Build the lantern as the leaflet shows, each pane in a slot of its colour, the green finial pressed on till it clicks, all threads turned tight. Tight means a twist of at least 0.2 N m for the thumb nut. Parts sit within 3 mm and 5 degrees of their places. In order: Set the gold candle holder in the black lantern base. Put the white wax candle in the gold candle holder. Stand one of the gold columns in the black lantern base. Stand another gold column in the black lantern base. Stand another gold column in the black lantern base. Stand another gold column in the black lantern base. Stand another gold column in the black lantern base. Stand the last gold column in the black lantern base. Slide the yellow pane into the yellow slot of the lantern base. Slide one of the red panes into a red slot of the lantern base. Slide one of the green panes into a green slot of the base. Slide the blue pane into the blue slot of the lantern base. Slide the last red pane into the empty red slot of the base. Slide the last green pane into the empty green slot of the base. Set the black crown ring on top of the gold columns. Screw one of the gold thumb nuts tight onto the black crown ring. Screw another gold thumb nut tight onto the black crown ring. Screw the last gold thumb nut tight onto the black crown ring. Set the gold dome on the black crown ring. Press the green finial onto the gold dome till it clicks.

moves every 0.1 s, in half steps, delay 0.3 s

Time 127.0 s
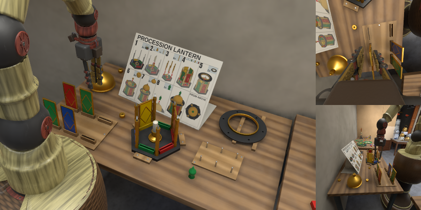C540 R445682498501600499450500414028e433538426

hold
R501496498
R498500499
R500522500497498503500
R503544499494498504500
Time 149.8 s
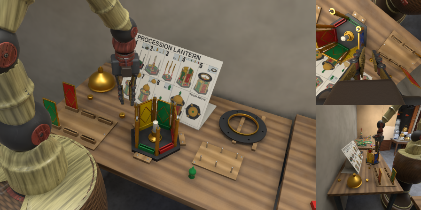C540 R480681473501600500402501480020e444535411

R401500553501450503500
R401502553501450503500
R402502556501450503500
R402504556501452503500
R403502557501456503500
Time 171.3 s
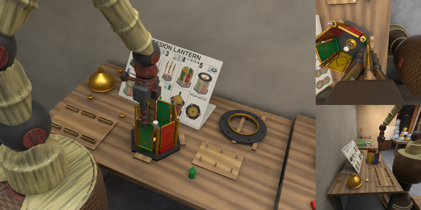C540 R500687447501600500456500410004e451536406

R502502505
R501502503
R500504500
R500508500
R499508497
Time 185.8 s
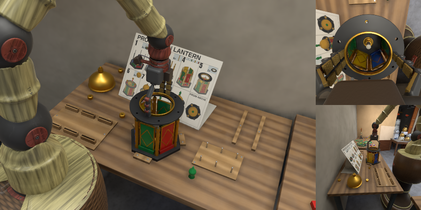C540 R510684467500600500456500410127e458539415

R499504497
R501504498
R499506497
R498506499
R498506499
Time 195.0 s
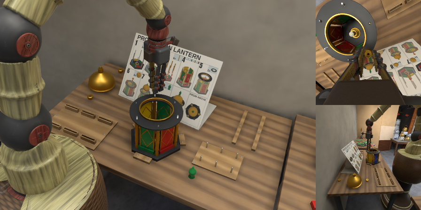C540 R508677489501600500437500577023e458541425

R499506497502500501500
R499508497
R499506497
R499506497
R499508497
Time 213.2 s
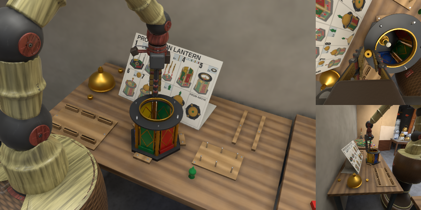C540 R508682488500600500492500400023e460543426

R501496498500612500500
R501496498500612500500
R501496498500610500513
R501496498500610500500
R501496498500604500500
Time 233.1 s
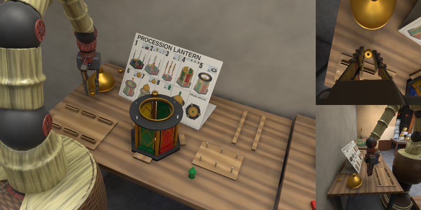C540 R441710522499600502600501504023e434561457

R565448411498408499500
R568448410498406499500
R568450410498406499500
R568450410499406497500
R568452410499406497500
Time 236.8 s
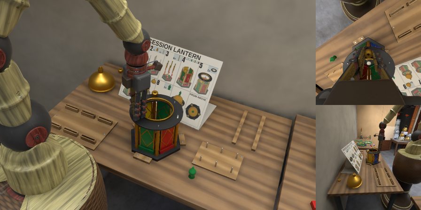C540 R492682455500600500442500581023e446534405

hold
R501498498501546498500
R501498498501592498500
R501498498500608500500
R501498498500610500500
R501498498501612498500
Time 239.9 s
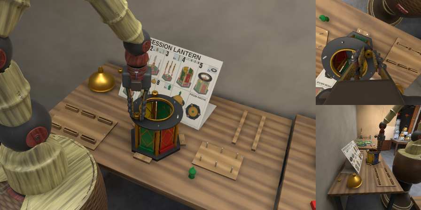C540 R492682455500600501401500512023e446534404

hold
R499498497500500500500
hold
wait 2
R499496497500450500500
R499496497500400500500
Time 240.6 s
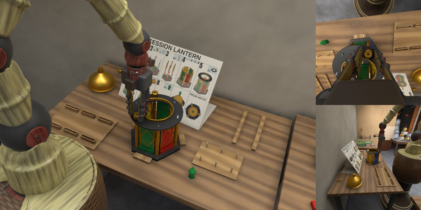C540 R492682455500600501413500549036e446534405

R501496498500382500500
R501498498500382500500
R499498497501382503500
R499498497501382503500
R501496498500380500500
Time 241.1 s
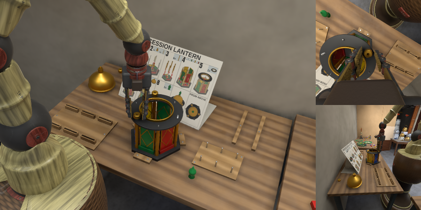C540 R492682455500600500402500481036e446534405

R500498496500380500500
R499498497500382500500
R499498497500382500500
R501496498500382500500
R501496498500382500500
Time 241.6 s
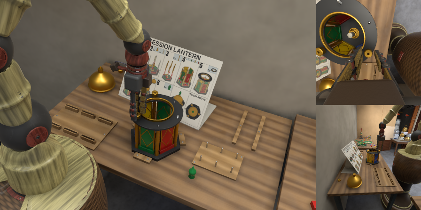C540 R492682455500600500474500403036e446534405

R501498498500380500500
R499498497499380502500
R500498496499382502500
R501496498502382501500
R501498498502382501500
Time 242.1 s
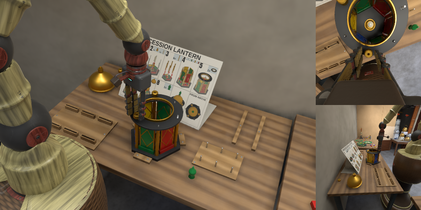C540 R492682455501600499568499427036e446534405

R499498497500382500500
R499498497500380500500
R501496498500380500500
R501496498500382500500
R499498497500382500500
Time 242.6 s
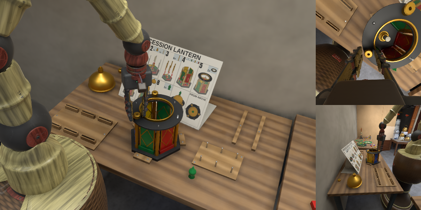C540 R492682455501600500592500540036e446534405

R499498497502382501500
R499498497502382501464
R499496497500380500500
R499498497500388500500
R499498497500432500500
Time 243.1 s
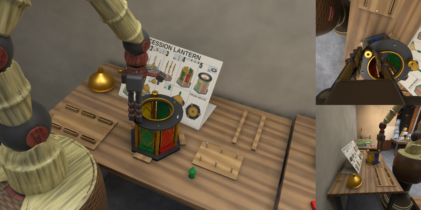C540 R492682455500600501504499600036e446534405

R499498497500476500500
hold
hold
hold
hold
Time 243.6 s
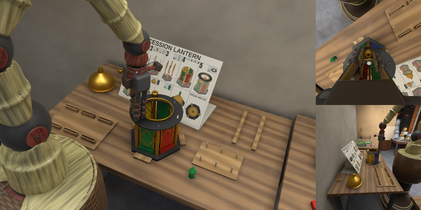C540 R492682455500600500443500582024e446534405

R499496497500546500500
R501496498500594500500
R501496498500610500500
R499496497500610500500
R499496497500610500500
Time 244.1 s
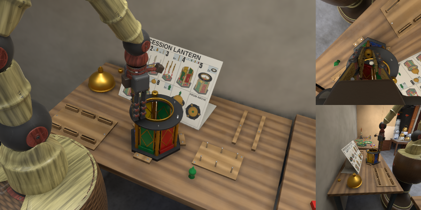C540 R492682455500600500464500593023e446534405

R499496497500610500500
R499496497500612500500
R499496497500612500500
R499496497498610499500
R499496497498610499500
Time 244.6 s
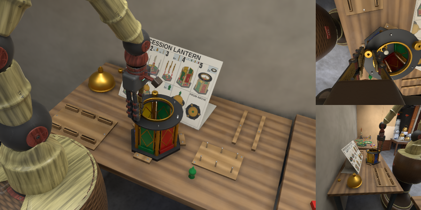C540 R492682455500600500562499578023e446534405

R500496496500612500500
R500496496500612500500
R500496496498610499500
R499496497500610500500
R499496497500612500500
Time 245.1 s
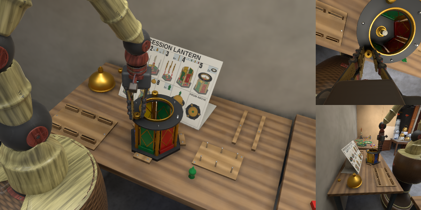C540 R492682455500600500599500485023e446534405

R499496497498610499500
R497496497498610499500
R497496497498612499500
R497496497498612499500
R497496497498610499500
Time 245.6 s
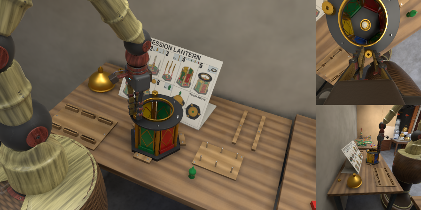C540 R492683455500600500546500411023e446534405

R497496497498610499500
R499496497500610500500
R499496497500610500500
R499496497500612500500
R498496499500612500500
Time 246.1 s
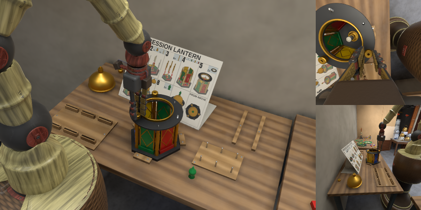C540 R492683455500600500438500421023e446534405

R498496499500610500513
R498496499500610500500
R498496499500604500500
R499496497500566500500
hold
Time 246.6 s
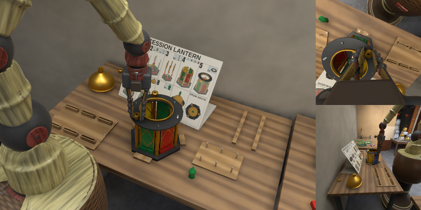C540 R492683455500600501401500514023e446534405

hold
hold
hold
hold
R499498497500450500500
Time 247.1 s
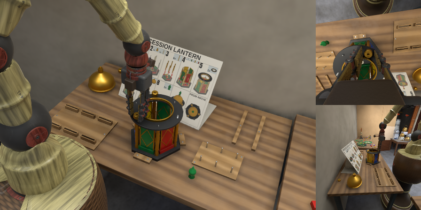C540 R492682455500600501414500551036e446534405

R499498497500400500500
R501498498500382500500
R501496498499382502500
R499496497499382502500
R501498498502382501500
R501498498502380501500
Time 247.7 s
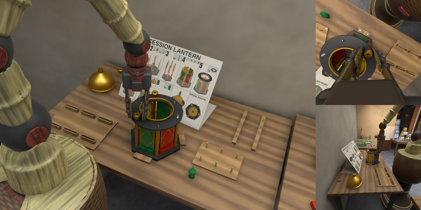C540 R492683455500600500401500483036e446534405

R499496497500380500500
R499496497500380500500
R501498498500382500500
R501498498500382500500
R499498497500380500500
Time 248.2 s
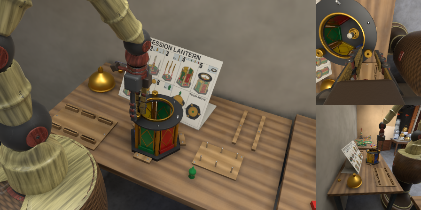C540 R492682455500600500473500404036e446534405

R499496497500380500500
R501496498499382502500
R501498498499382502500
R501498498502380501500
R499498497502380501500
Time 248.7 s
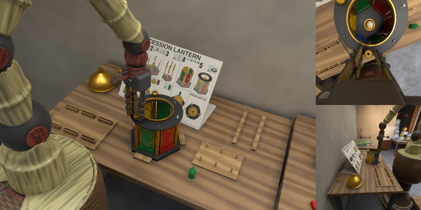C540 R492682455501600499575499434036e446534405

R500496496500382500500
R499498497500382500500
R499498497500380500500
R499498497500380500500
R501496498500380500500
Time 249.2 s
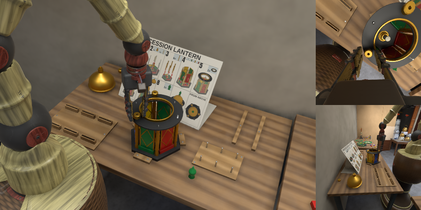C540 R492682455501600500592500538036e446534405

R501496498500382500500
R499498497502382501464
R499498497502380501500
R499496497500388500500
R499496497500432500500
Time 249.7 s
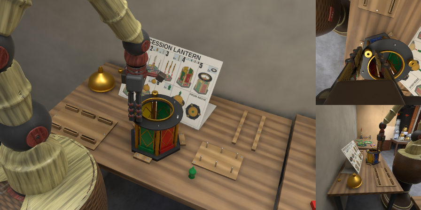C540 R492683455501600500505500600036e446534405

R499498497500476500500
hold
hold
hold
hold
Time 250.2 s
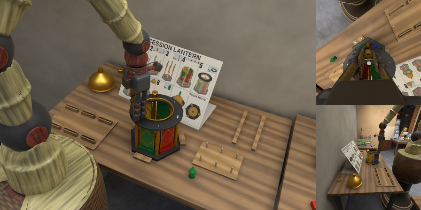C540 R492682455501600501443500582024e446534405

R501498498500546500500
R501498498500592500500
R499498497500610500500
R500498496500612500500
R500498496500612500500
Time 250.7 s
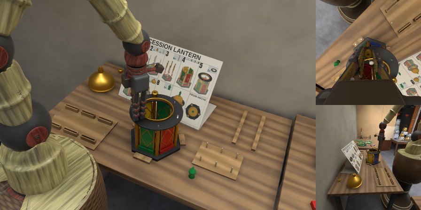C540 R492682455501600501465500593023e446534405

R500498496500610500500
R500498496500610500500
R500498496500610500500
R499498497500610500500
R497498497500612500500
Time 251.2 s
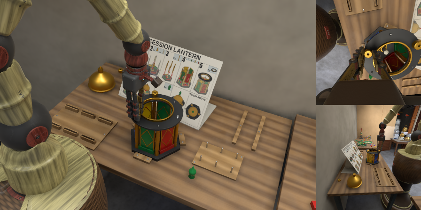C540 R492683455501600500563499578023e446534405

R497498497500612500500
R497498497500610500500
R497498497500610500500
R497498497500612500500
R497498497500612500500
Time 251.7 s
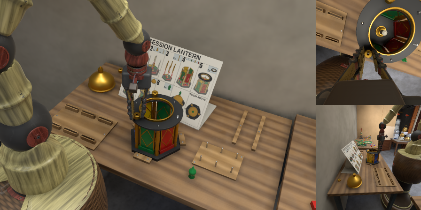C540 R492683455500600500599500484023e446534405

R497498497498610499500
R498498499498610499500
R498498499500612500500
R498498499500612500500
R498498499500610500500
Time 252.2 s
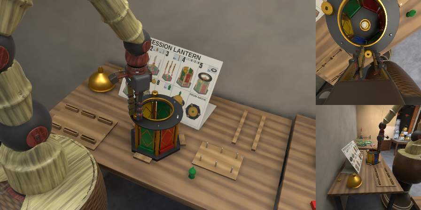C540 R492683455500600500536500407023e446534405

R498498499500610500500
R498498499500610500500
R498498499500612500500
R498498499500612500500
R500498500500610500500
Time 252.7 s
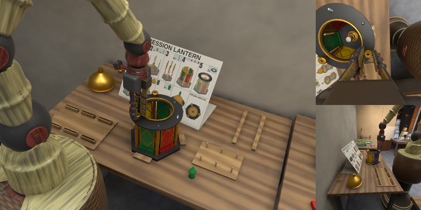C540 R492683455500600500446500416023e446534405

R501498498500610500513
R501498498500612500500
R501498498500604500500
R499498497500564500500
R499496497500522500500
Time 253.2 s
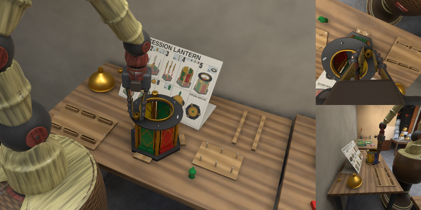C540 R492683455500600501400500504023e446534405

hold
hold
hold
hold
R499498497500450500500
R499498497500400500500
